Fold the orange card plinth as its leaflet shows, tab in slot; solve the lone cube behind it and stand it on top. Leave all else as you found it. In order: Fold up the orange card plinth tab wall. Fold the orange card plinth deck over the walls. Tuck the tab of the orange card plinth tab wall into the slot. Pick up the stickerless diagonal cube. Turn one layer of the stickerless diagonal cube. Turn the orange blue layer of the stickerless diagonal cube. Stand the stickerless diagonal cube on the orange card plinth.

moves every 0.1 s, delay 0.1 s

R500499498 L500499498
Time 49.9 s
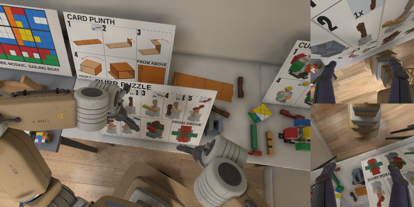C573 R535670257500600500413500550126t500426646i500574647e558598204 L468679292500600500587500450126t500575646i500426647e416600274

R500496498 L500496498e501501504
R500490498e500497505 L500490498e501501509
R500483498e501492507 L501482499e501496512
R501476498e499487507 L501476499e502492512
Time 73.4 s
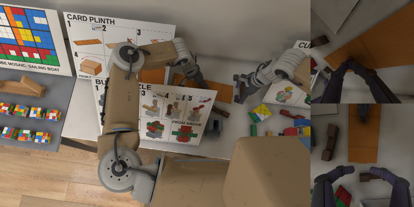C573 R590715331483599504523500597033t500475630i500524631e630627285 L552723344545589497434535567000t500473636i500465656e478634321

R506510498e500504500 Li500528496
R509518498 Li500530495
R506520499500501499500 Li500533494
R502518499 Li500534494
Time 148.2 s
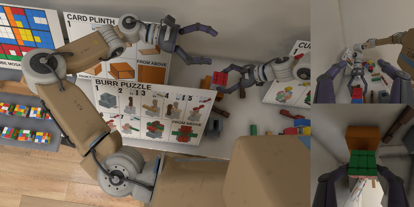C573 R568697336437576515476499403051t500466646i500534646e644637280 L538631334597500475475500403076t500547646i500454647e433615304

hold
hold
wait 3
R502498498 L502498498
L503498498
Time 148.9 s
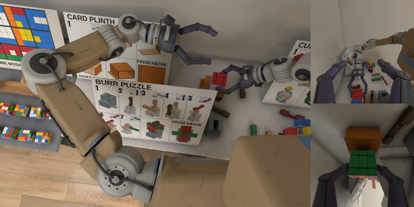C573 R567698336437576516475500403051t500466646i500534646e643637280 L538631334597500475475500403076t500547646i500454647e433615304

hold
hold
hold
R501502498501499501500
R501505498501498503500
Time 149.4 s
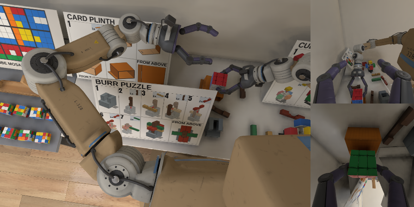C573 R568698336437576516475500403051t500466646i500534646e644637280 L539631334597500475475500403076t500547646i500454647e434615304

R501508498501498503500
R501507499501499503500
R501506499
R501505498
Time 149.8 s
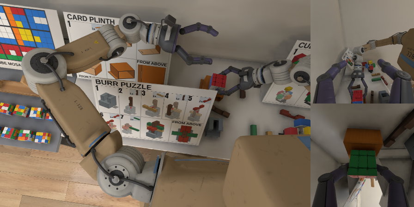C573 R568702336434573515478500403051t500466646i500534646e644640279 L539631334597500475475500403076t500547646i500454647e434615304

R500503498500500501500
R500502498
hold
hold
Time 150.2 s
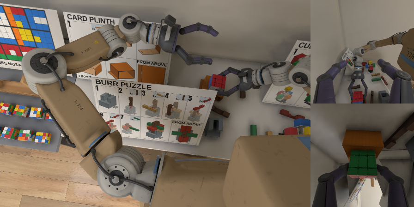C573 R568703336433573515478500403051t500466646i500534646e644641279 L539631333597500475475501403076t500547646i500454647e434615304

Rt500507499i500488498
Rt500501500i500500501
Rt500498500i500502500
Rt500496500i500504500
Rt500489500i500510500
Rt500488500i500510500
Rt500492500i500507500
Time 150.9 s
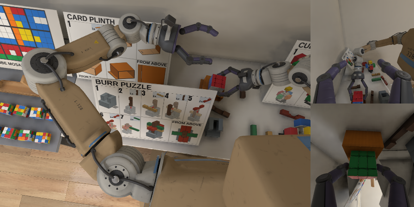C573 R568704336433573515478500403067t500458646i500542647e644641279 L539631334597500475475500403076t500547646i500454647e434615304

Rt500498500
R505494498
R513485496
R522472494
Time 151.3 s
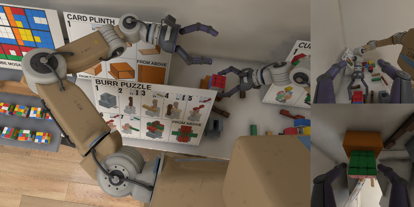C573 R569702336433573515478500403076t500453646i500546647e645641279 L538631334597500475475500403076t500547646i500454647e434615304

R527461493e523474493
R527453492e522471493 Le503498503
R524449493500499500500
R520452494
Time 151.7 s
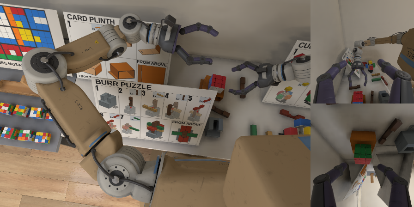C573 R579686333433573516477500403076t500453646i500546647e654633276 L539631333597500475475501403076t500547646i500454647e434615304

R516458495
R512466496
R509475496
R506484497
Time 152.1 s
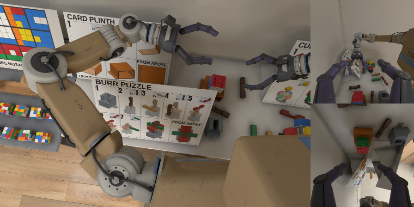C573 R585671332433573516478500403076t500453646i500546647e659623273 L539631334597500475475501403076t500547646i500454647e434614304

hold
hold
hold
hold
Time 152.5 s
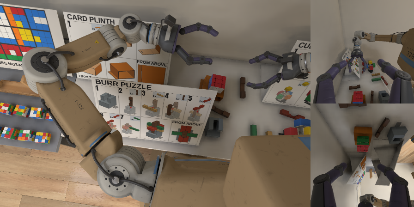C573 R586668332433573515478500402076t500453646i500546647e659621273 L539631334597500475475500403076t500547646i500454647e434614304

hold
hold
hold
hold
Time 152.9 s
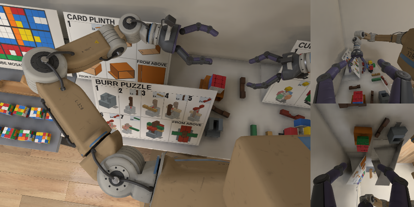C573 R586668332433573515478500402076t500453646i500546647e659621273 L539631334597500475475501403076t500547646i500454647e434614304

hold
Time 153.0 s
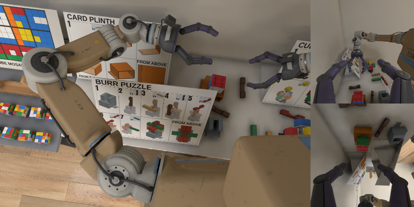C573 R586669332433573515478500402076t500453646i500546647e659621273 L539631334597500475475501403076t500547646i500454647e434614304

R500499498
done
